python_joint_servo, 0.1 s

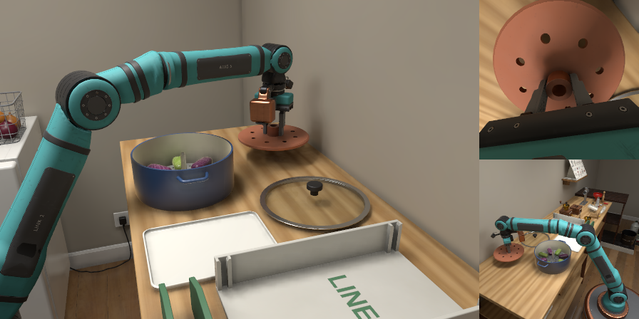R joints -4 27 64 0 89 149, 924 57 949, -1 0 -100, 58 -82 0, 40. Camera 192 -942 1381, 48 79 -39, 85 -53 -2
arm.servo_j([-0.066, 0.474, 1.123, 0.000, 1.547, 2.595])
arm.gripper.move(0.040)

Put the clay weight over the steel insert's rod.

arm.servo_j([-0.064, 0.406, 1.116, 0.001, 1.611, 2.615])
arm.gripper.move(0.030)
